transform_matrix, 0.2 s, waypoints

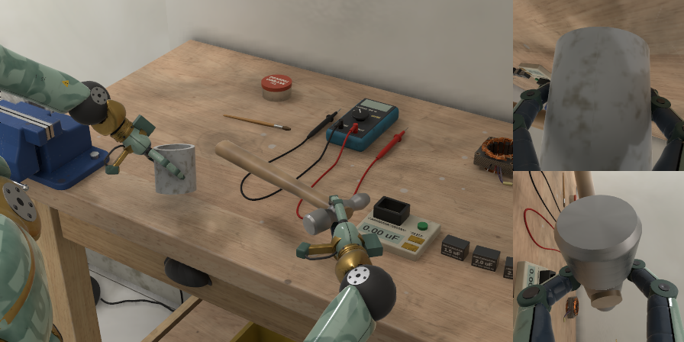R 483 199 1021, 2 100 0, 0 0 100, 11, tips 0 -10 95, 0 12 96. L 287 442 962, 67 -13 -73, -22 91 -36, 57, tips 0 35 96, 0 -33 97. Camera 233 -713 1691, 14 83 -54, 98 -18 -3
right matrix: -1.000 -0.004 0.017 0.483 0.017 0.004 1.000 0.199 -0.004 1.000 -0.004 1.021; gripper: 0.011; thumb: 0.000 -0.010 0.095; index: 0.000 0.012 0.096
left matrix: -0.711 -0.221 0.667 0.287 -0.403 0.906 -0.130 0.442 -0.576 -0.361 -0.733 0.962; gripper: 0.057; thumb: 0.000 0.035 0.096; index: 0.000 -0.033 0.097

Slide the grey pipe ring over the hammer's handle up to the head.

right matrix: -1.000 -0.002 0.017 0.487 0.017 0.000 1.000 0.194 -0.002 1.000 0.000 1.024; gripper: 0.000; thumb: 0.000 0.018 0.075; index: 0.000 -0.026 0.057
left matrix: -0.672 -0.368 0.643 0.289 -0.620 0.754 -0.216 0.447 -0.405 -0.544 -0.735 0.973; gripper: 0.042; thumb: 0.000 -0.003 0.084; index: 0.000 0.018 0.069
